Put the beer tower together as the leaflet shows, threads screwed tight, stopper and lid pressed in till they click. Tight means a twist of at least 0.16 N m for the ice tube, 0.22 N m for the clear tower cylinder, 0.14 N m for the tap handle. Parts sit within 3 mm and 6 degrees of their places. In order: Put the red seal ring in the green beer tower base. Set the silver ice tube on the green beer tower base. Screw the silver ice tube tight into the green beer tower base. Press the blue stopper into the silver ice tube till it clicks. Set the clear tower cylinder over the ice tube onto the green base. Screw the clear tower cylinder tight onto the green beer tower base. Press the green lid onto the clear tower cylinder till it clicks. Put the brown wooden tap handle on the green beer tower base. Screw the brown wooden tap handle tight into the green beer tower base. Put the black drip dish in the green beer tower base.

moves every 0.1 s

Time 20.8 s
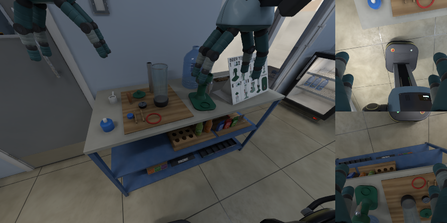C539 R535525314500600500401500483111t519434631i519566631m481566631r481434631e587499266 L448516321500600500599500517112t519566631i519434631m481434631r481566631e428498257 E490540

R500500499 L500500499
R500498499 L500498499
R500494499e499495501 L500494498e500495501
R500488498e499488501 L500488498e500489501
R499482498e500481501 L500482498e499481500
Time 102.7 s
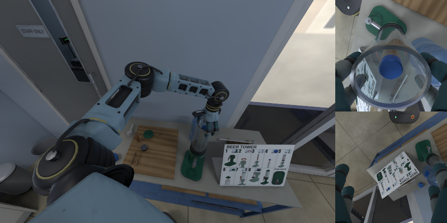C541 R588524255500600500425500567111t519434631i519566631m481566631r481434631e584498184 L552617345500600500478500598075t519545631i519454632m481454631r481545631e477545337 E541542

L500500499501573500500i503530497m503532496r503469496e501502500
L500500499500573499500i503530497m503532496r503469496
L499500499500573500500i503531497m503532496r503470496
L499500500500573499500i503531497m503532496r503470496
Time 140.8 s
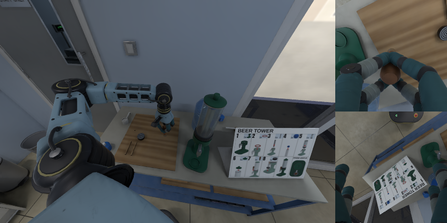C541 R588525255500600500425500567111t519434631i519566631m481566631r481434631e584498184 L500616343501600504416498554000t519503630i519493631m481495630r481504630e424554330 E541542

L562479455500507500500
L563482455500508499500e565484522
L564486456500508499500e571482516
L564490457500508499500e574485510
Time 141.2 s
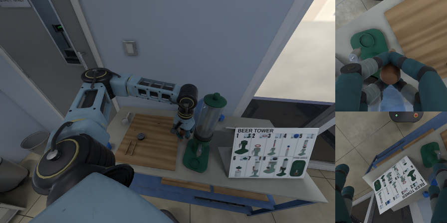C542 R588525255500600500425500567111t519434631i519566631m481566631r481434631e584498184 L521610328501600505421498561000t519503630i519493631m481495630r481504630e446549338 E541542

L559496463500507499500
L551502471500506499500
L537509488500504499500
L524513502
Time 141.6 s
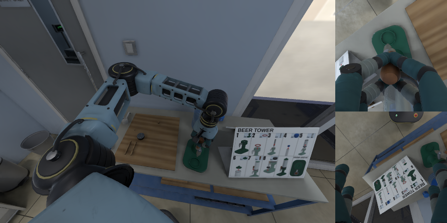C541 R588524255500600500425500567111t519434631i519566631m481566631r481434631e583498184 L539609319501600505426497567000t519503630i519493631m481495630r481504630e466546339 E541542

L512511507500501499500
hold
L501502501
hold
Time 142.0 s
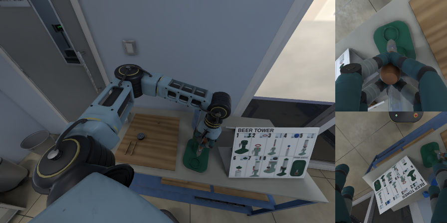C542 R588524255500600500425500567111t519434631i519566631m481566631r481434631e584498184 L542612320501600505426497567000t519503630i519493631m481495630r481504630e469547339 E541542

hold
hold
hold
hold
L498500500
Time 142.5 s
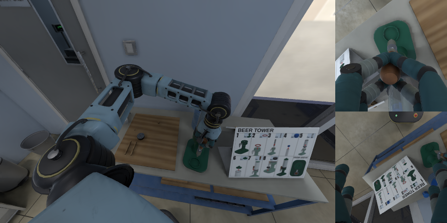C541 R588524255500600500425500567111t519434631i519566631m481566631r481434631e584498184 L542612321501600505426498567000t519503630i519493631m481495630r481504630e469547339 E541542

hold
L498500500
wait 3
L499500499
L500501499
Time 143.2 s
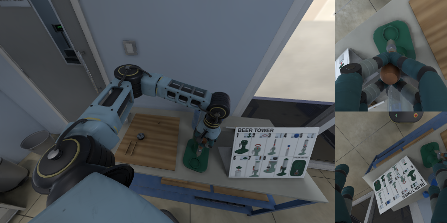C541 R588524255500600500425500567111t519434631i519566631m481566631r481434631e584498184 L542613321501600505426498567000t519503630i519493631m481495630r481504630e468548339 E541542

L500503499
L500505499
L499506499
L499506500
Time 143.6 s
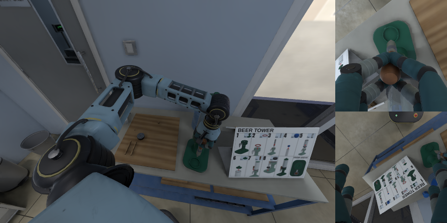C541 R588524255500600500425500567111t519434631i519566631m481566631r481434631e584498184 L542614321501600505426497567000t519503630i519493631m481495630r481504630e469548339 E541542

L499505500
L499505499
L499505499
L499506499
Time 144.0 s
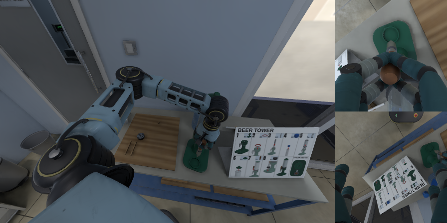C541 R588524255500600500425500567111t519434631i519566631m481566631r481434631e584498184 L542616321502600505426498567000t519503630i519493631m481495630r481504630e469549339 E541542

L499505499
L498498498
hold
hold
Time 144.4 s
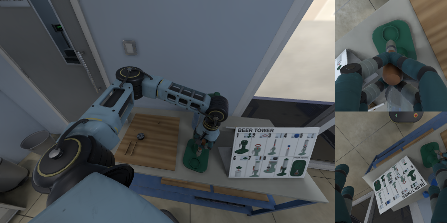C542 R588524255500600500425500567111t519434631i519566631m481566631r481434631e583498184 L542616321502600505426498567000t519503630i519493631m481495630r481504631e469549339 E541542

hold
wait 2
L498499497503523500500
L498499498506545501500
L498499499509562502500
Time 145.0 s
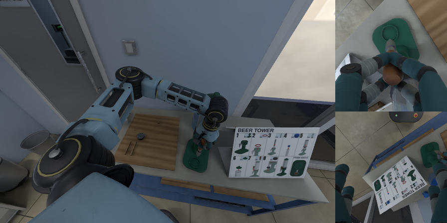C542 R588524255500600500425500567111t519434631i519566631m481566631r481434631e583498183 L542616321503600507442496581000t519503630i519493631m481495630r481505631e468549339 E541542

L498499500510567504500
L498499500509569506500e501493499
L499499500507569508500
L499499500505568509500
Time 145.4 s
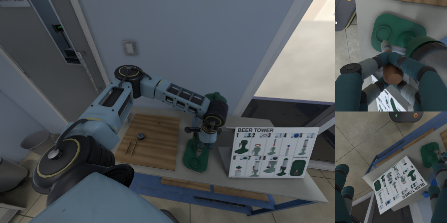C541 R588524255500600500425500567111t519434631i519566631m481566631r481434631e584498184 L542617322506599514517485597000t519502630i519493631m481495630r481504631e468548339 E541542

L499499500504568509500
L499499500504568510500
L500499500504564509500m500532476
L500499500503545507500t499486491i500526483m500524484r500476484
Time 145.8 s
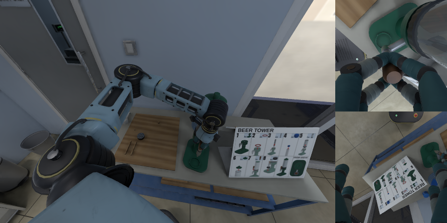C541 R588524255500600500425500567111t519434631i519566631m481566631r481434631e584498184 L542616322506599514583487555000t519502630i519493631m481495630r481504630e468547339 E541542

L500499500502520503500t499501498i500507495m500505496r500495496
L499500500500485498500t500512501i500493500m500491500r500510500e500497500
L499500500498457494500t500513501i500491500m500489501r500511501
L499500500496439491500i500491501r500510501
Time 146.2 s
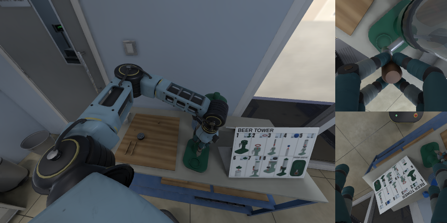C541 R588525255500600500425500567111t519434631i519566631m481566631r481434631e584498184 L542616322506599514582487555006t519512630i519489630m481490630r481510630e468547339 E541542

L499499499496432490500i500493501m500493502r500507501
L499499499496430490500i500497500m500497500r500503500
L499499499496430490500t500496500i500505500m500505500r500495500e501502500
L499500499496430490500i500505500r500495500
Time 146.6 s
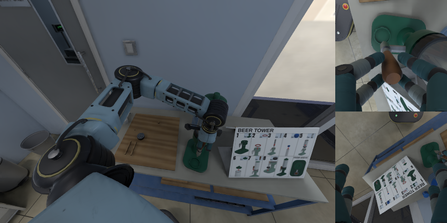C541 R588525255500600500425500567111t519434631i519566631m481566631r481434631e584498184 L542616322506599514515485598015t519516631i519484631m481484631r481516631e468548339 E541542

L499500499496430489500t500496500i500505500m500505500r500495500
L499500499496430490500t500495500i500505500m500505500r500495500
L499499499496434490500i500505500m500505500r500495500e500501500
L499500499497453493500t500495500i500505500m500505500r500495500
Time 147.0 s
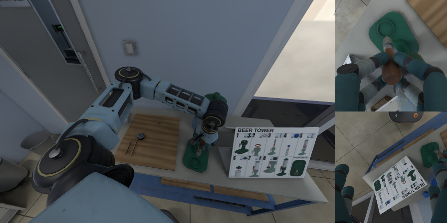C541 R588525255500600500425500567111t519434631i519566631m481566631r481434631e584498184 L542616322506599514438492578003t519510631i519490631m481491631r481509631e468549339 E541542

L499500499499474496500t500499500i500499500m500505500r500495500
Lt500491496i500513494m500514494r500487494
L499499500500501500500t500484492i500524487m500524486r500476486
L500499499501523504500t500483491i500526485m500527483r500474484
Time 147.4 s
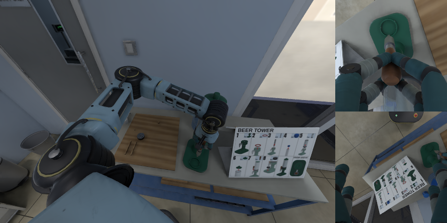C541 R588524255500600500425500567111t519434631i519566631m481566631r481434631e584498184 L542616322506599515422496562000t519506630i519494630m481494631r481506631e468549339 E541542

L499499499503545507500m500525484
L499499499504562509500
L499499500504568510500t499483490i500527482m500527481r500473481
L499499500504570510500t499481488i500530479m500530478r500470478e502495499
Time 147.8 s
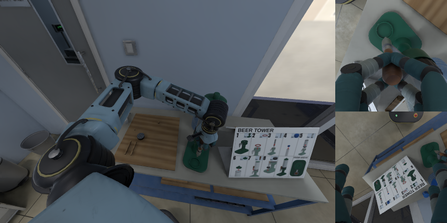C541 R588524255500600500425500567111t519434631i519566631m481566631r481434631e584498184 L542616322506599514472488595000t519505629i519495630m481495631r481505631e468549339 E541542

L499499500504571510500t499479487i500532476m500533475r500467475
L499499499504571510500
L499500499504571510500
L499500499505570510500
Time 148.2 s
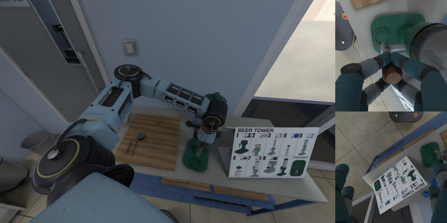C541 R588525255500600500425500567111t519434631i519566631m481566631r481434631e584498184 L542617322506599514553485584000t519505629i519495630m481495630r481505630e468548339 E541542

L499500500505566510500t500480488i500532477m500532476r500468476e503496499
L499499500503547507500t500487492i500523484m500523484r500476484
L500499500502521504500t500501499i500505496m500505496r500495496
L499499500500486498500t499510502i500491501m500490501r500509501
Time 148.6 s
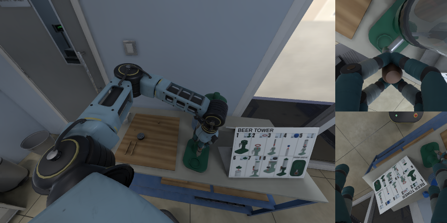C541 R588525255500600500425500567111t519434631i519566631m481566631r481434631e584498184 L542616322506599514592489539000t519505629i519494630m481495630r481505630e468547339 E541542

L499500499498457494500t499511502i500490501m500489501r500511501
L499500499497439491500i500489501m500490501
L499500499496432490500i500492501m500492501r500507501e501502500
L499499499496430490500i500497500m500497500r500503500
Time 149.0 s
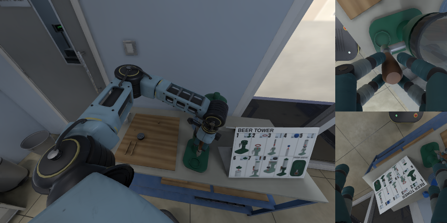C541 R588525255500600500425500567111t519434631i519566631m481566631r481434631e584498184 L542617322506599514562485577014t518515631i519485631m481485631r481515631e468548339 E541542

L499499499496430490500t500495500i500504500m500505500r500495500
L500499499496430490500t500495500m500505500
L500500499496430489500t500495500m500505500
L499500500496430489500t500495500i500504500m500505500r500495500e500502500
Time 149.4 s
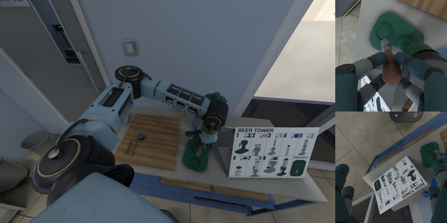C541 R588524255500600500425500567111t519434631i519566631m481566631r481434631e584498184 L542616322506599514484487598009t518512631i519486631m481487631r481512631e468549339 E541542

L499499500496434490500t500495500i500504500m500505500r500495500
L499499499497453493500t500501500i500504500m500505500r500495500
L500499499499474496500t500502500i500504500m500505500r500495500
Lt500495498i500505498m500506497r500494497
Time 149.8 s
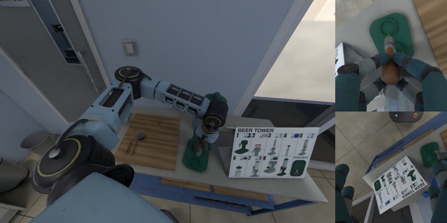C541 R588524255500600500425500567111t519434631i519566631m481566631r481434631e584498184 L542616322506599515424495565003t519510631i519490631m481492631r481507631e468549339 E541542

L499500499500501500500t500485494i500517491m500518490r500482490
L499500499501522504500t500480490i500524485m500525484r500475483
L499500499502545507500r500475484
L499499499504562509500t500484491i500523486m500525484r500474484
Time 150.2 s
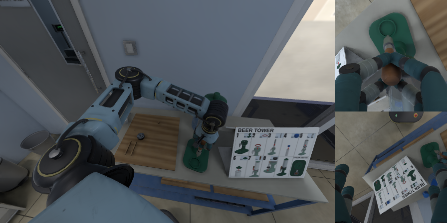C541 R588524255500600500425500567111t519434631i519566631m481566631r481434631e584498184 L542617322506599515430494571000t519505630i519494629m481494630r481505630e468549339 E541542

L499499499504569510500t500482490i500526483m500527482r500472481e502495499
L499499499504570510500t499480488i500529480m500530479r500469478
L499499499504571510500t499480487i500530478m500531477r500468476
L499499499504571510500t499480487
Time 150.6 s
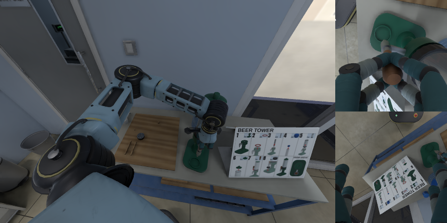C541 R588524255500600500425500567111t519434631i519566631m481566631r481434631e584498184 L542617322506599514513485598000t519504629i519494629m481495630r481505630e468548339 E541542

L499499500505571510500e502496499
L500500500505570510500
L499500499505566510500
L499500499503547507500
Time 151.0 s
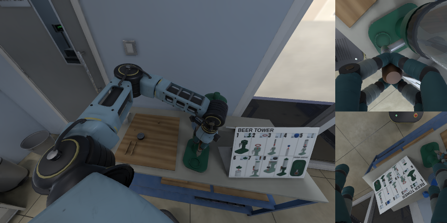C541 R588524255500600500425500567111t519434631i519566631m481566631r481434631e584498184 L542616322506599514582487556000t519504629i519494629m481495629r481505630e468547339 E541542

L499499499502526504500
hold
Lt500485491i500524485m500524484r500474483
Lt500486492i500521487m500522486r500477485
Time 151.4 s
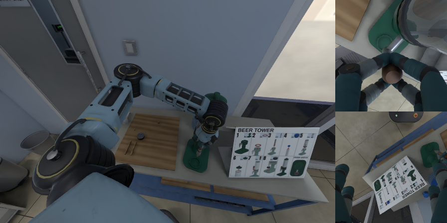C542 R588524255500600500425500567111t519434631i519566631m481566631r481434631e584498184 L542616322506599514593489535000t519504629i519494629m481495629r481505630e468547339 E541542

Lt499484491i500525484m500525483r500473482
Lt499487493i500522487m500522486r500476485
L499500500500499500500t499496497i500510494m500510494r500489493
L500500500499487499500t499508501i500496500m500494500r500505499
L500500500498465495500t499512502i500490502m500489502r500511501
L500499499497445492500m500490502e501500500
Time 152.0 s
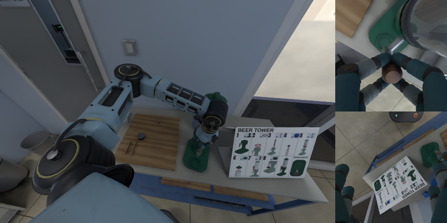C541 R588524255500600500425500567111t519434631i519566631m481566631r481434631e584498184 L542616322506599514587488548003t519510630i519491629m481491630r481509630e468547339 E541542

L499499499497434491500t500508502i500491502m500491502r500510502
L499499499497431490500t500503501i500496501m500496501r500504501
L499500499496431490500
L499500499496430490500t500494500i500505500m500506500r500495500e501501500
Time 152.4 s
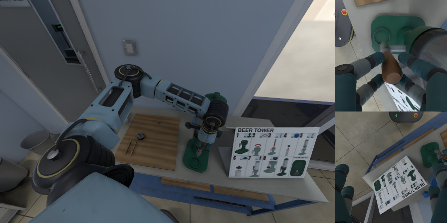C541 R588524255500600500425500567111t519434631i519566631m481566631r481434631e584498184 L542616322506599515525484595017t518517632i519483631m481484631r481517631e468548339 E541542

L499500499496430490500i500506500
L499499500496430490500t500493500r500494500
L499500499496430489500t500493500i500506500m500506500r500494500
L499500500497442491500t500493500i500506500m500506500r500495500
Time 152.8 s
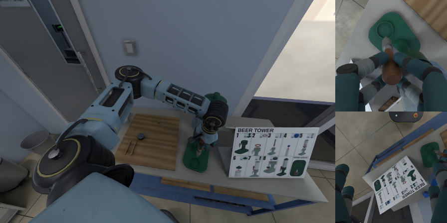C541 R588525255500600500425500567111t519434631i519566631m481566631r481434631e584498184 L542617322506599515445491583004t518510632i519489631m481490631r481511631e468549339 E541542

L499499499498464494500t500494499i500506500m500506500r500494500
L500499499499484498500t500494497i500506497m500507497r500494497
Lt500484492i500521489m500522488r500479489
L500500500501511502500t500480489i500527483m500528482r500473483
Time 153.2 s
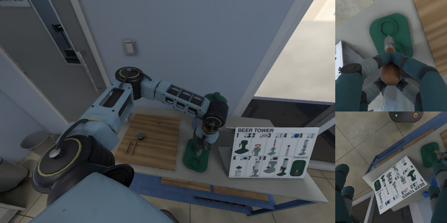C541 R588524255500600500425500567111t519434631i519566631m481566631r481434631e584498184 L542617322505599515422495562000t519505631i519493631m481494631r481507631e468550339 E541542

L499499499502534505500
L499499499503555508500m500525484e502495499
L499499499504566509500t499482489i500528482m500527482r500473483
L499499500504570510500t499480487i500531479m500530479r500471480
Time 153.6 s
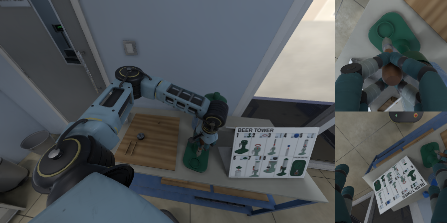C541 R588524255500600500425500567111t519434631i519566631m481566631r481434631e584498184 L542617322505599514462489592000t519504631i519494631m481495631r481505630e468549339 E541542

L499499500504570510500t499478485i500533476m500532476r500468477
L499499500504570510500t499477485i500535475m500533475r500467476
L500500499504570510500e503496499
L499500499504571510500i500535474
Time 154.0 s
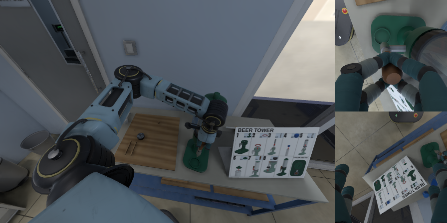C541 R588524255500600500425500567111t519434631i519566631m481566631r481434631e584498184 L542617322506599514543485589000t519503630i519494631m481496630r481505630e468548339 E541542

L499500499505571510500
L499499499504558509500t500480488i500532478m500530479r500470479
L499499499503536506500t500493494i500517489m500515490r500485490
L499499500501503501500t499508500i500498498m500496499r500504499
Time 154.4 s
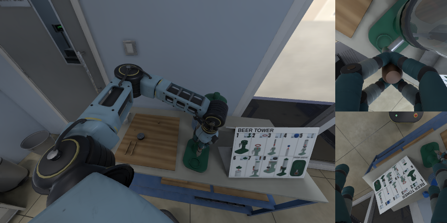C541 R588524255500600500425500567111t519434631i519566631m481566631r481434631e584498184 L542617322506599514591489539000t519503630i519494631m481495630r481505630e468547339 E541542

L499500500499470496500t499513501i500490500m500488501r500511501e501499500
L499499500497446492500m500489501
L499499499496434490500t500508501i500490501m500490501r500509501
L499500499496431490500t500503501i500496501m500495501r500504501
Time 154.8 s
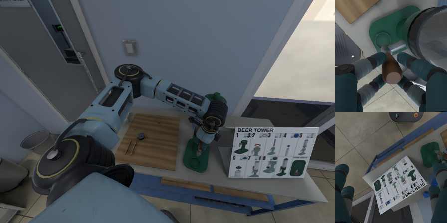C541 R588525255500600500425500567111t519434631i519566631m481566631r481434631e584498184 L542617322506599514570486570013t519515631i519486631m481486631r481514631e468548339 E541542

L500500499496430490500m500498500e501501500
L500500499496430490500t500495500i500504500m500504500r500495500
L500499499496430490500t500494500i500505500m500505500
L499499499496430490500t500494500i500505500r500494500
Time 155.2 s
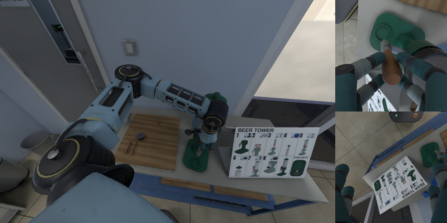C541 R588524255500600500425500567111t519434631i519566631m481566631r481434631e584498184 L542617322506599514494486599014t519515631i519485631m481485631r481515631e468548339 E541542

L499500500496430490500t500494500i500505500m500505500r500495500
L499500500497442491500t500494500i500505500m500505500r500495500
L499499500498464494500t500494500i500505500m500505500r500495500
L499500499499484498500t500497499i500499500m500505500r500495500
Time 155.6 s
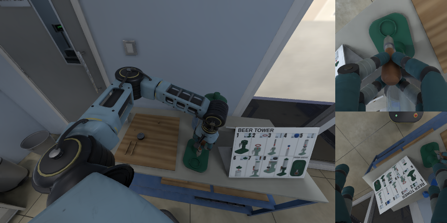C541 R588524255500600500425500567111t519434631i519566631m481566631r481434631e584498184 L542617322506599514424495565001t519508632i519491631m481491631r481508631e468550339 E541542

Lt500494497i500506497m500506497r500494497
L500500499501511502500t500485492i500521489m500520489r500480489
L500500499502534505500t500481489i500528484m500527483r500474483e503494499
L500499499503555508500t499483491m500525485r500475485
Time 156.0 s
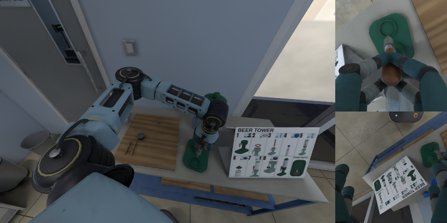C541 R588524255500600500425500567111t519434631i519566631m481566631r481434631e584498184 L542617322505599514431493572000t519504630i519493630m481494630r481505630e468550339 E541542

L499499499504566509500t499483490i500527484m500526484r500475484
L499499499504570510500t499481489i500530481m500528481r500472481
L499499499504570510500t499479487i500532478m500531478r500469478
L499499499504571510500t499478486i500534476m500532477r500468476
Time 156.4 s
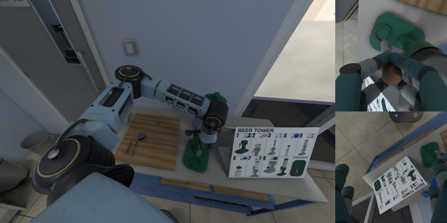C541 R588525255500600500425500567111t519434631i519566631m481566631r481434631e584498184 L542617322505599514503485599000t519503630i519493630m481495630r481505630e468548339 E541542

L499499499504570510500e502496499
L499499499505571510500
L499500499505571510500
L499500499504558509500
